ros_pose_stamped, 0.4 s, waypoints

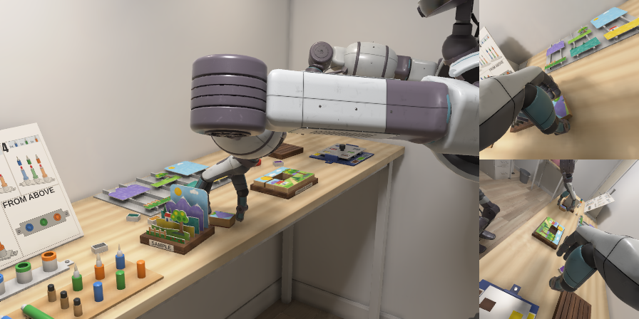R 598 -497 136, 1 0 -100, 24 97 1, 59, tips 21 18 154, 30 97 155, 5 97 155. L 664 66 34, 0 0 -100, -100 0 0, 71, tips 22 -12 153, 29 -104 154, 6 -104 154. Base. Camera 150 1229 571, 36 -89 -30, -93 -37 0
right_pose: {position: {x: 0.5976, y: -0.4974, z: 0.1356}, orientation: {x: 0.121, y: 0.993, z: 0.002, w: 0.003}}
right_gripper: {position: 0.0588}
right_thumb: {thumb_x: 0.0209, thumb_y: 0.0182, thumb_z: 0.1535}
right_index: {index_x: 0.0298, index_y: 0.0973, index_z: 0.1550}
right_middle: {middle_x: 0.0054, middle_y: 0.0975, middle_z: 0.1547}
left_pose: {position: {x: 0.6640, y: 0.0662, z: 0.0337}, orientation: {x: 0.709, y: -0.705, z: -0.001, w: 0.000}}
left_gripper: {position: 0.0709}
left_thumb: {thumb_x: 0.0216, thumb_y: -0.0124, thumb_z: 0.1531}
left_index: {index_x: 0.0294, index_y: -0.1037, index_z: 0.1541}
left_middle: {middle_x: 0.0056, middle_y: -0.1037, middle_z: 0.1543}
base: {forward: 0.0000, left: 0.0000, turn_left: 0.000}

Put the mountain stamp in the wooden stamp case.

right_pose: {position: {x: 0.5975, y: -0.4973, z: 0.1357}, orientation: {x: 0.121, y: 0.993, z: 0.003, w: 0.003}}
right_gripper: {position: 0.0593}
right_thumb: {thumb_x: 0.0211, thumb_y: 0.0178, thumb_z: 0.1535}
right_index: {index_x: 0.0298, index_y: 0.0968, index_z: 0.1549}
right_middle: {middle_x: 0.0054, middle_y: 0.0967, middle_z: 0.1546}
left_pose: {position: {x: 0.6643, y: 0.0662, z: 0.0314}, orientation: {x: 0.709, y: -0.705, z: -0.001, w: 0.000}}
left_gripper: {position: 0.0625}
left_thumb: {thumb_x: 0.0216, thumb_y: -0.0179, thumb_z: 0.1531}
left_index: {index_x: 0.0294, index_y: -0.0987, index_z: 0.1541}
left_middle: {middle_x: 0.0056, middle_y: -0.0997, middle_z: 0.1543}
base: {forward: 0.0000, left: 0.0001, turn_left: 0.000}
